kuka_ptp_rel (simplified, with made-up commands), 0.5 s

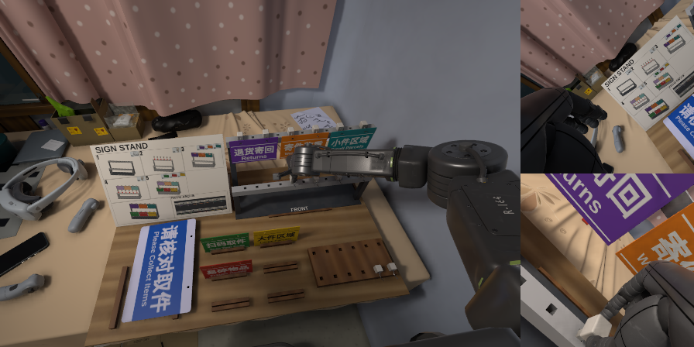R joints 73 36 -105 83 35 -52 74, 602 -186 218, 0 -11 -99, 100 0 0, 8, tips 13 25 104, 13 52 105, 6 38 53, -9 36 47, -19 35 43. L joints 72 135 -45 141 114 -63 16, 266 385 582, 0 0 -100, -100 0 0, 81, tips 13 10 103, 18 -89 104, 3 -90 105, -11 -90 102, -24 -88 86. Torso joints 916. Base. Head -8 50. Camera 129 -10 822, 64 -9 -77, -14 -99 0

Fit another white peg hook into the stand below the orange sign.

R: PTP_REL {A1 -1.97, A2 -1.05, A3 0.08, A4 -2.44, A5 -1.49, A6 1.52, A7 0.58}
R: GRIP(0.0)
R: SET_thumb({thumb_x -1.1, thumb_y -9.0, thumb_z 2.3})
R: SET_index({index_x -1.5, index_y 8.6, index_z 2.1})
